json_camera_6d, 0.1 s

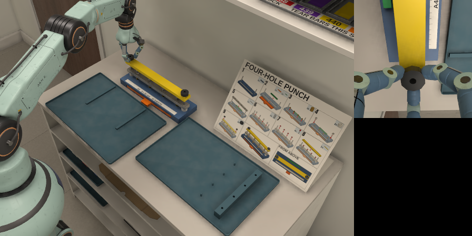R -199 -262 1615, 1 69 72, -97 18 -16, 25, tips 0 -21 146, 18 10 146, -17 11 147. Base. Camera 1125, 0 -69 -73
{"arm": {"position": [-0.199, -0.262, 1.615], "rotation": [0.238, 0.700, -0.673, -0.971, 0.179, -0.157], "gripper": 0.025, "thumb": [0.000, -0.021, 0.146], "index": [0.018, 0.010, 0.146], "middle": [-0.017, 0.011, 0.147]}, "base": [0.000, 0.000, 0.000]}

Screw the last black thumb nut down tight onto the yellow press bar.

{"arm": {"position": [-0.199, -0.262, 1.615], "rotation": [-0.221, 0.708, -0.671, -0.975, -0.154, 0.159], "gripper": 0.010, "thumb": [0.000, -0.010, 0.141], "index": [0.002, 0.001, 0.138], "middle": [-0.001, 0.000, 0.138]}, "base": [0.000, 0.000, 0.000]}
